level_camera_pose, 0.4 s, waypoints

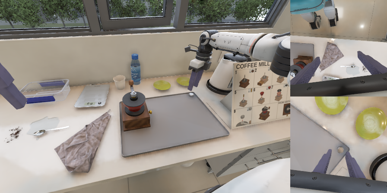R 281 384 554, 0 100 -1, 77 1 64, 48. L -291 135 125, 0 100 0, -91 0 -41, 128. Base. Camera 467, 0 64 77, 100 0 0
R570596388500600499577501564048 L427534281500600500409500459128 B500500500

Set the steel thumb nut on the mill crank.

R572598389501600500575500566048 B499500500
